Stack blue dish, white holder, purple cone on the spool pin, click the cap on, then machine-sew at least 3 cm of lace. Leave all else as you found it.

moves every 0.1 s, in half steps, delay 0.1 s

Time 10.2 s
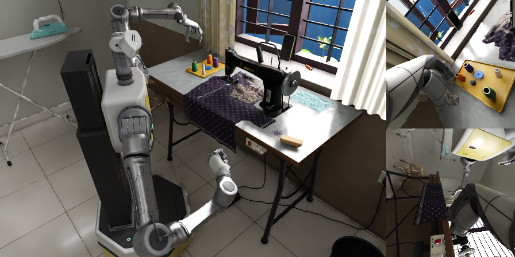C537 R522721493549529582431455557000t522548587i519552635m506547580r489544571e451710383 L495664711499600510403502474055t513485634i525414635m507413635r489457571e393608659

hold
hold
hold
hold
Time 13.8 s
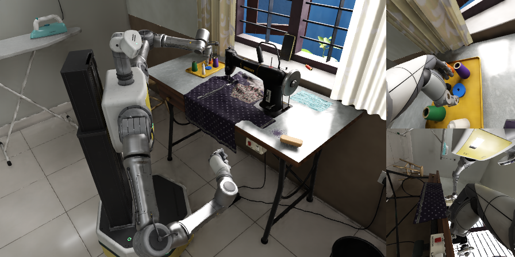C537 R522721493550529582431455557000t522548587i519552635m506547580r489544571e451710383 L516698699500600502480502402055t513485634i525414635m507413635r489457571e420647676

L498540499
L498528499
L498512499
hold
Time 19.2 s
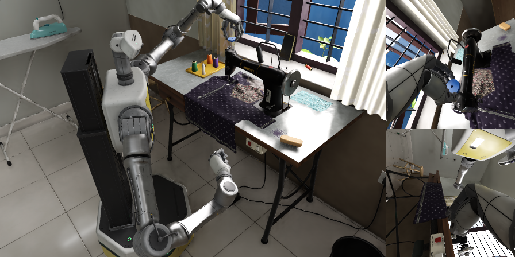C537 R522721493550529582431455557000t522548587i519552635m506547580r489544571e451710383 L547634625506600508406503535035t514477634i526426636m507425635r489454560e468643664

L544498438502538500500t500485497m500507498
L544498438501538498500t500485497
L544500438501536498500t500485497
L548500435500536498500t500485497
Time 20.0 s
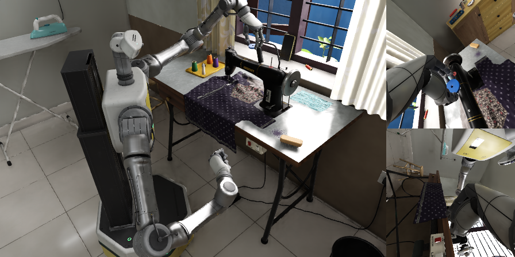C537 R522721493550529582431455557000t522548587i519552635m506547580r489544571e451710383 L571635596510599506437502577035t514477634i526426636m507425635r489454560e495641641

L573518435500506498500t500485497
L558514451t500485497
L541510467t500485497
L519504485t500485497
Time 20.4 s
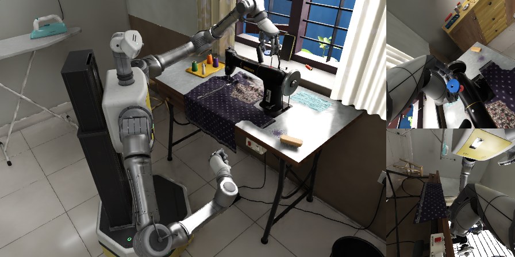C537 R522721492550529582431455557000t522548587i519552635m506547580r489544571e451710383 L586638583510599505441502581035t514477634i526426636m507425635r489454560e504640628

Lt500485497
Lt500485497
Lt500485497
L499498502t500485497
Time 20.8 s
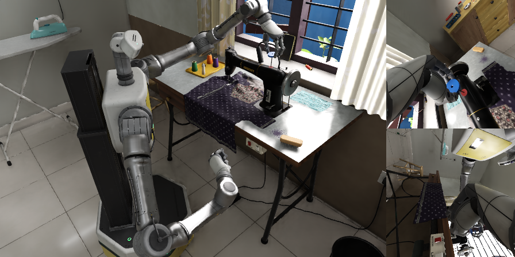C537 R522721492550529582431455557000t522548587i519552635m506547580r489544571e451710383 L587639582511599505441502581035t514477634i526426636m507425635r489454560e504640627

Lt500485497
Lt500485497
Lt500485497
Lt500485497
Lt500485497
Lt500485497
Lt500485497
L497498503t500485497
L497498505t500485497
Lt500485497
L497498503t500485497
Lt500485497
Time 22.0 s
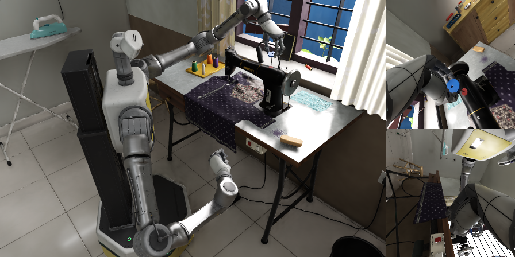C537 R522721492550529582431455557000t522548587i519552635m506547580r489544571e451710383 L588639583511599505441502580035t514477634i526426636m507425635r489454560e504640628

Lt500485497
L496500501t500485497
L497504503t500485497
L497508503t500485497
L497510503t499485497
L497510503t499485497i498508498
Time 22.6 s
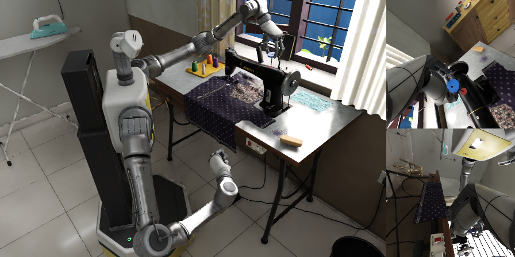C537 R522721492550529582431455557000t522548587i519552635m506547580r489544571e451710383 L587640583511599505441502580035t514477634i526426636m507425635r489454560e504641628

L496508501t499485497
L498508500t499485497
L499510502t499485497
L499510502t499485497
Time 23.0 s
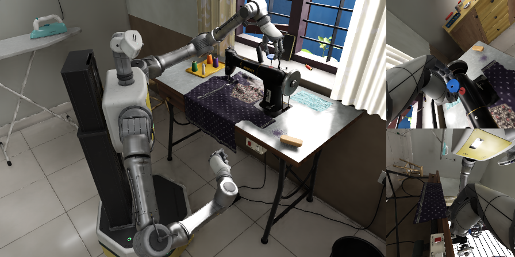C537 R522721492550529582431455557000t522548587i519552635m506547580r489544571e451710383 L587642583511599505441502580035t514477634i525426636m507425635r489454560e503643629

L497508503t499485497
L497508503t499485497
L499510502t499485497
L499510502t499485497
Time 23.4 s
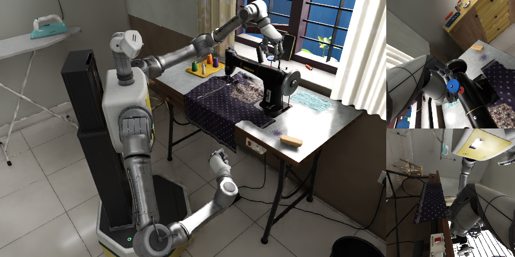C537 R522721492550529582431455557000t522548587i519552635m506547580r489544571e451710383 L587644583511599505441502580035t514477634i525426636m507425635r489454560e503644630

L499508502t499485497
L497508503t499485497
L497510503t499485497
L499510502t499485497
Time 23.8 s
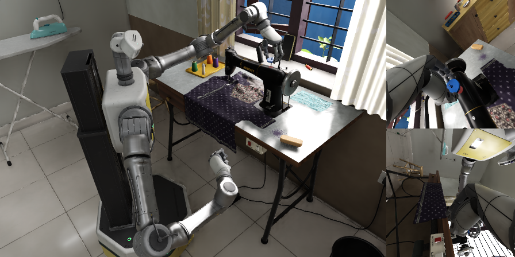C537 R522721492550529582431455557000t522548587i519552635m506547580r489544571e451710383 L587646583511599505441502580035t514477634i525426636m507425635r489454560e503646630

L499510502t499485497e500500502
L497510503t498485497
L497508503t498485497
L499510502t498485497
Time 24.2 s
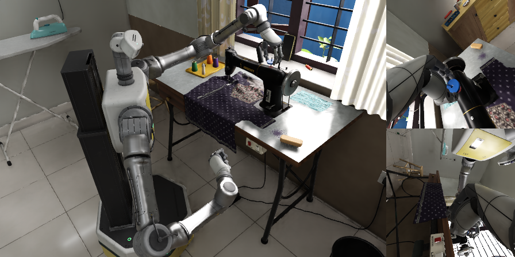C537 R522721492550529582431455557000t522548587i519552635m506547580r489544571e451710383 L587649583511599505441502580035t514477634i525426636m507425635r489454560e503647631

L499510502t498485497
L496510501t498485497
L497510503t498485497
L499508502t498485497
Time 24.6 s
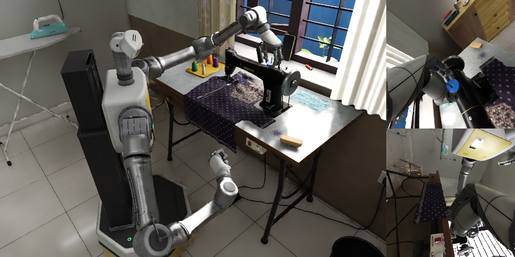C537 R522721492550529582431455557000t522548587i519552635m506547580r489544571e451710383 L587651583511599505441502580035t514477634i525426636m507425635r489454560e502649632

L499508502t498485496
L497508503t498485497
Lt498485497
Lt498485497
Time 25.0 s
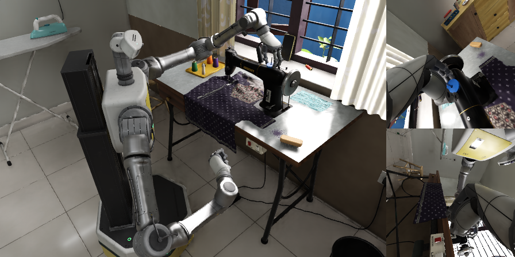C537 R522721492550529582431455557000t522548587i519552635m506547580r489544571e451710383 L587653583511599505441502580035t514477634i525426636m507425635r489454560e502650633

Lt498485497
Lt497485497
Lt499492499i500504499m500504499
Lt500501500i500501500m500501500
Li500499500m500499500
hold
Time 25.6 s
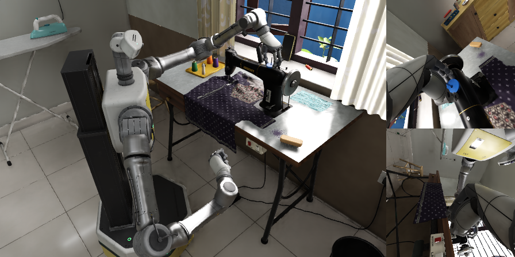C537 R522721492550529582431455557000t522548587i519552635m506547580r489544571e451710383 L587653583511599505441502580036t514477634i525425636m507425636r489454560e502650633

Lt500501500i500499500m500499500
L498500500
Lt499504500i499496500m500496500
Li499496500
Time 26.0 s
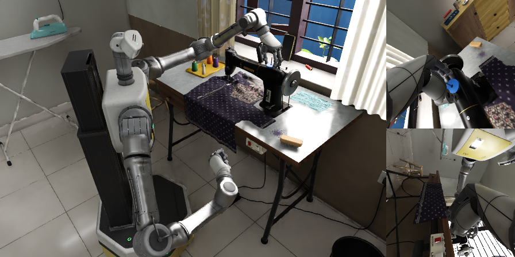C537 R522721492550529582431455557000t522548587i519552635m506547580r489544571e451710383 L587653583511599505441502580039t514479634i525424636m507423636r489454560e502650633

Lt500502500i500496500r500501503
Lt500499500r500502505
L498484500m500499500
L498458500
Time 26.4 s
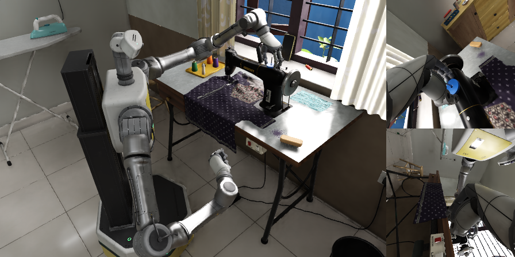C537 R522721492550529582431455557000t522548587i519552635m506547580r489544571e451710383 L587653583511599505441502580046t513481634i525419636m507419636r489455564e502649632

L493430504t501496500i500505499m500505499r500501507
L486410510500498500500t501495500
L467420525502496500500t501495500i500504500m500504500
L438456548500492500500t500498500i501500500m500501500
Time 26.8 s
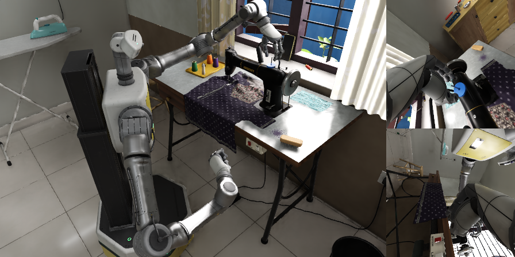C537 R522721492550529582431455557000t522548587i519552635m506547580r489544571e451710383 L586638584511599505440502580037t514477634i525423635m507423635r489456571e502639631

L420486569500488500500t500494499i500503500m500503499r500500499
L416498578498488500500t500499500i500501500m500501500r501500500
L419502580499488502500t500496500i500502500m500502500
L423504583500488502500t500501500i500499500m500499500r500500501
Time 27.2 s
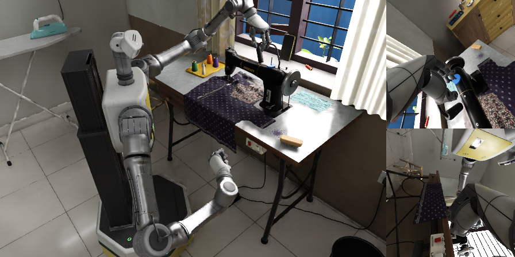C537 R522721493549529582431455557000t522548587i519552635m506547580r489544571e451710383 L569635598511599506434503575032t515473634i525425635m507425635r489456571e489643647

L426506586500488502500t500501500m500499500e430506567
L429506589499488502500
L432504591499488502500
L431506589500488502500
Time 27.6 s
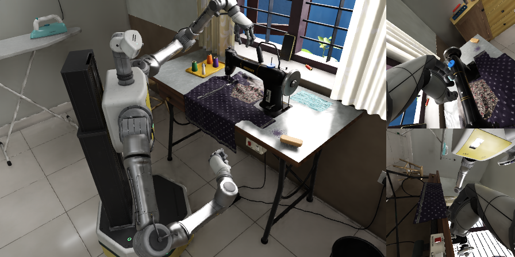C537 R522721492549529582431455557000t522548587i519552635m506547580r489544571e451710383 L554636616510599507427503568033t515474634i525424635m507425635r489456571e472645661

L431506589500488502500
L431504589499488502500
L431504589499488502500
L431508587500488502500
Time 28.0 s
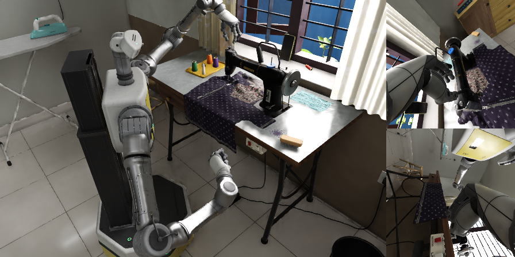C537 R522721493549529582431455557000t522548587i519552635m506547580r489544571e451710383 L539637635509599507421503561033t515474634i525424635m507424635r489456571e453646671

L433516586500488502500
L436526584500488502500
L441542578500488502500
L447554571500488502500
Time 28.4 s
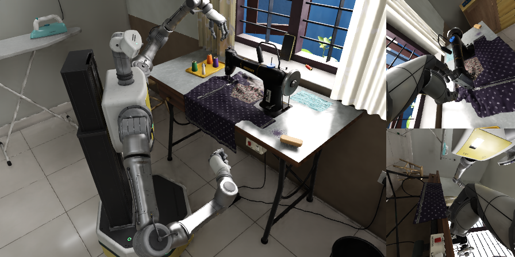C537 R522721493549529582431455557000t522548587i519552635m506547580r489544571e451710383 L526641652508599507417503555033t515474634i525424635m507424635r489456571e436645675

L454566563500486502500
L460580555500486502500
L465592550500488502500
L469596549500488502500
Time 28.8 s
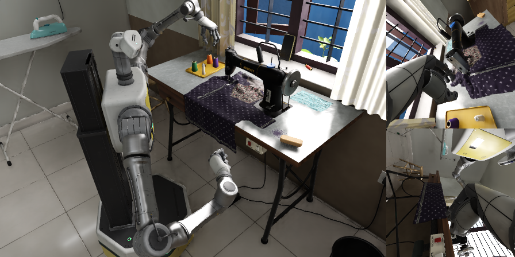C537 R522721493549529582431455557000t522548587i519552635m506547580r489544571e451710383 L515657667507599508411503546033t515474634i525424635m507424635r489456571e414653677

L470596546500488502500
L469594543500488502500
L474584535502490501500
L480562528502492501500
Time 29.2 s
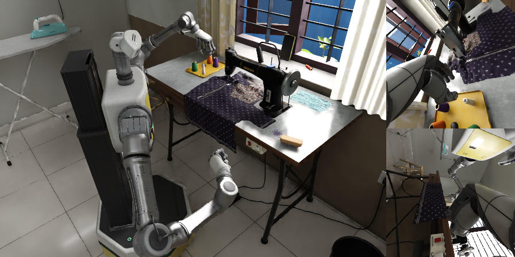C537 R522721493549529582431455557000t522548587i519552635m506547580r489544571e452710383 L509678677506600508407502538033t515474634i525424635m507424635r489456571e406670676

L487536515
L493514506500498500500
hold
L500498498
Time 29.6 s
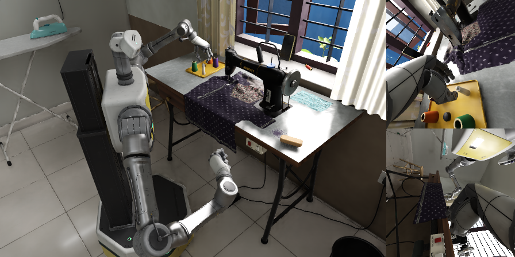C537 R522721493549529582431455557000t522548587i519552635m506547580r489544571e452710383 L507685680505599509406502535033t515474634i525424635m507424635r489456571e404674675

hold
hold
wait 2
L499498496
L499498494
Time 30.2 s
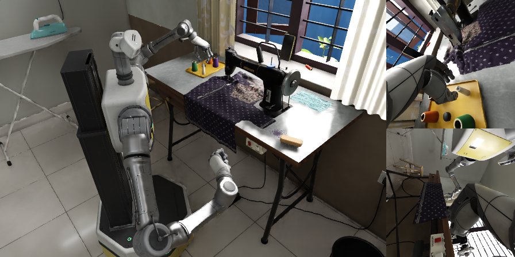C537 R522721493550529582431455557000t522548587i519552635m506547580r489544571e451710383 L507685680505599509406502535033t515474634i525424635m507424635r489456571e405673675

hold
hold
hold
L500516498
L499538496
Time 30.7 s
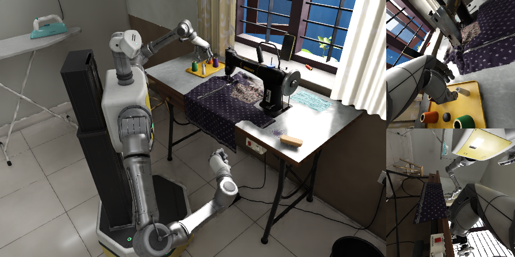C537 R522721493550529582431455557000t522548587i519552635m506547580r489544571e451710383 L507685680505599509406502535033t515474634i525424635m507424635r489456571e404674675

L498552499
L498554499
L498546499
L498532499
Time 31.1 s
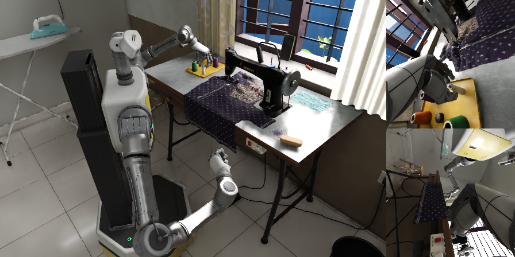C537 R522721493550529582431455557000t522548587i519552635m506547580r489544571e451710383 L507697679505600509406502535033t515474634i525424635m507424635r489456571e402681673

L500514498
hold
hold
Lt500499500i500501500m500501500
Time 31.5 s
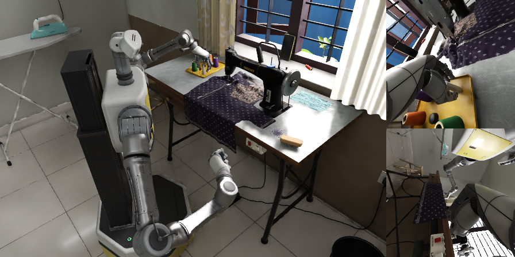C537 R522721493550529582431455557000t522548587i519552635m506547580r489544571e451710383 L507700679505599509406502535033t515474634i525424635m507424635r489456571e402682673

Lt501496500i500504500m500504500
hold
Lt501496500i500504500m500504500
Lt500497500i500504500m500504500
Lt500497500i500504500m500504500
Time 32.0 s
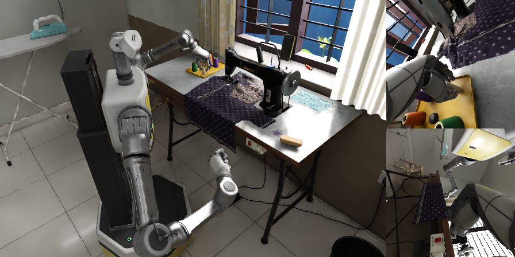C537 R522721493550529582431455557000t522548587i519552635m506547580r489544571e451710383 L507700679505599509406502535023t515469634i525430635m507430635r489456571e402682673

Lt500497500i500504500m500504500
Lt500497500i500504500m500504500
Lt500497500i500504500m500504500
Lt500497500i500504500m500505500
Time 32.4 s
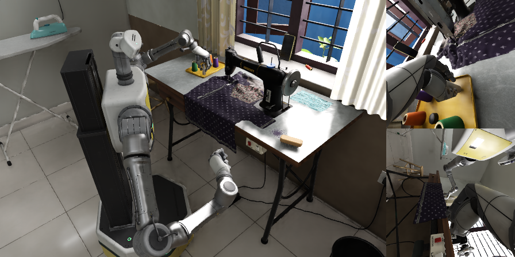C537 R522721493550529582431455557000t522548587i519552635m506547580r489544571e451710383 L507700679505599509406502535016t516466634i525434635m507434635r489456571e402682673

Lt500501500i500505500m500499500
Li500505500m500499500
Lt500501500i500505500
Li500505500
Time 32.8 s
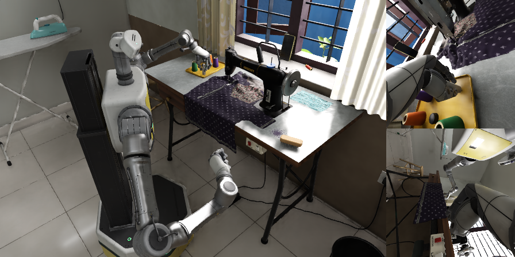C537 R522721493550529582431455557000t522548587i519552635m506547580r489544571e451710383 L507700679505599509406502535014t516467634i526440636m507434635r489456571e402682673

Lt501494499i500501499m500502499r500500499
Lt501490497i499502498m500504498r500500497
Lt501490498
Lt501492498i499505499m500504499r500500497
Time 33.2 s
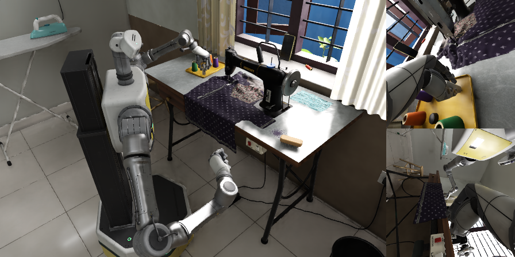C537 R522721493550529582431455557000t522548587i519552635m506547580r489544571e451710383 L507700679505599509406502535011t516465634i526440635m507435635r489456569e402682673

Lt501491498m500505499r500500497
Lt501489497i498507498m500506498r500500497
Lt501489497r500500497
L498494499t501488497r500499497
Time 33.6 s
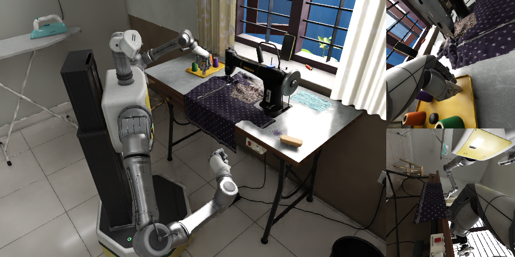C537 R522721493550529582431455557000t522548587i519552635m506547580r489544571e451710383 L507700679505599509406502535010t516465634i526440636m507436635r489456566e402682673

L498470499t501488497r500499497
L498442499t501488497r500499497
L500414500t501488497
L501396498t501488497r500499498
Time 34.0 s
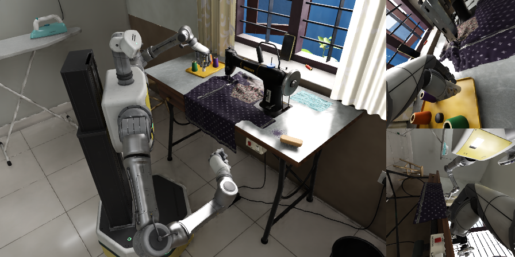C537 R522721493550529582431455557000t522548587i519552635m506547580r489544571e451710383 L507689679505599509406502535010t516465634i525440636m507436635r489455562e404676674

L505388486500504500500t501488497
L512390474500508500500t501488497r500498499
L522394464500510500500t501488496
L528398454500512500500t501488496
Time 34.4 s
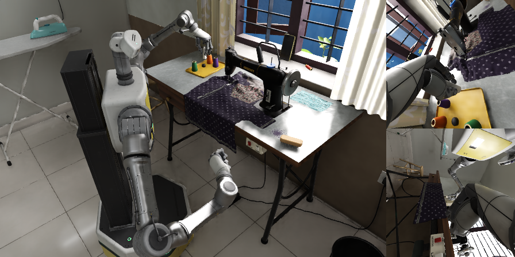C537 R522721493550529582431455557000t522548587i519552635m506547580r489544571e451710383 L509669676506599509408502538010t516465634i525440636m507436635r489453560e408664676

L529402450500514500500t501487496i499507497m499506498
L530404447500516500500t501486495i499508497m499507497
L531416449500514498500t501484495i498509497m499508497e545430491
L531428449499512496500t501483495e573484497
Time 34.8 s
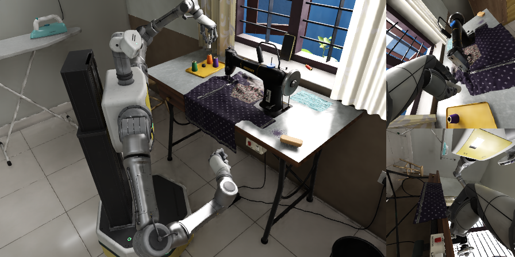C537 R522721493550529582431455557000t522548587i519552635m506547580r489544571e451710383 L517646664506599509413501549009t516464634i526441636m506436635r489453560e419640675

L540438443498514499500t501484495
L551446430498516500500t500489497i499507497m501505498
L558454416500516498500t500489497
L562466409501516498500t500489497
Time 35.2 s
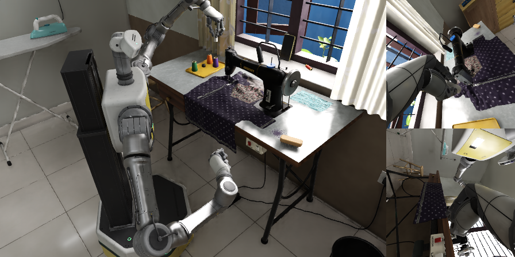C537 R522721493550529582431455557000t522548587i519552635m506547580r489544571e451710383 L528635650507600507419501558010t516465634i526441635m507436635r489453560e441641673

L562480409501516498500t500488497i498506498
L565492410500516498500t500488496
L565498410498516499500t500487496
L566498410498514499500t500485495i498508497m499507497
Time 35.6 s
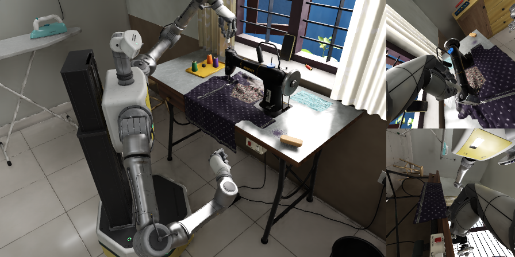C537 R522721493550529582431455557000t522548587i519552635m506547580r489544571e451710383 L543632630508600506426501568010t516464634i526440636m507436635r489453560e463642666

L566498410500514498500t500484495
L566498410500516498500t500483494i498509496m499508496
L565500410500516498500t500484494
L567500412500514498500t500484495
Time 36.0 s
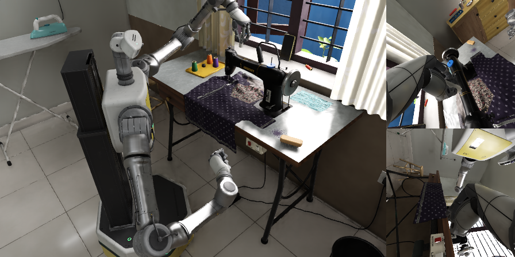C537 R522721493550529582431455557000t522548587i519552635m506547580r489544571e451710383 L558632611508600505435501576009t516464634i526441635m506437635r489453560e481641654

L570498415500512498500t500484495i498509497
L573498418500508498500t500484495m500507497
L576498422500506498500t500484495
L577498428t500484495
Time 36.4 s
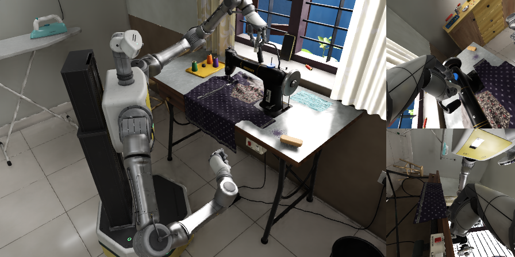C537 R522721493550529582431455557000t522548587i519552635m506547580r489544571e451710383 L572632595508600505440501580009t516464634i526441635m506437635r489453560e493639643

L570498442t500484495
L554498458t500484495
L532498478t500484495
L511500495t500484495
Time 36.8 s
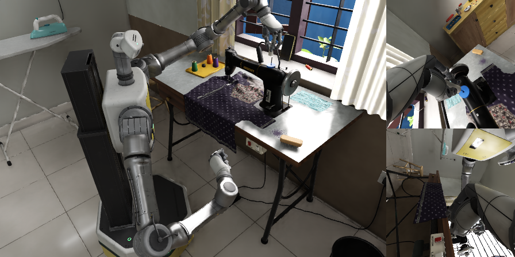C537 R522721492550529582431455557000t522548587i519552635m506547580r489544571e451710383 L587632583508600505440501580009t516464634i526441636m506437635r489453560e504634625

L500498502t499486496i498507497m500506498
L497498503500500498500t499489497i498506498m500505499
Lt499489497m500505498
Lt499488497
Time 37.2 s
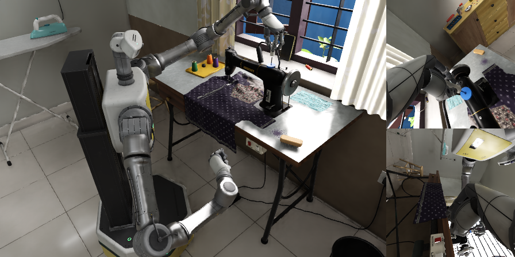C537 R522721492550529582431455557000t522548587i519552635m506547580r489544571e451710383 L587632582509599505440502580010t516465634i525440636m507436636r489453560e504634625

Lt499488496
Lt499488497
Lt499488497
Lt499488497
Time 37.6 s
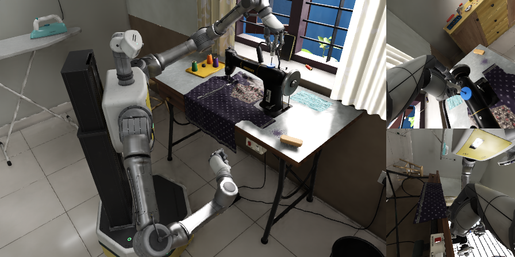C537 R522721492550529582431455557000t522548587i519552635m506547580r489544571e451710383 L587632582509599505440502580010t516465634i525440636m507436635r489453560e504634625

Lt499488496
Lt499488496
Lt499488496
L497500505t499488497
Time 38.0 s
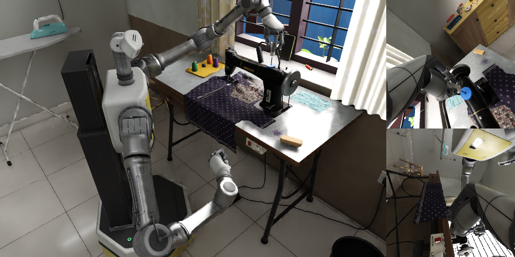C537 R522721492550529582431455557000t522548587i519552635m506547580r489544571e451710383 L587632583509599505440502580010t516465634i525440636m507436635r489453560e504634625

Lt498489497
L497498505t498488497
Lt498488496
Lt498488496
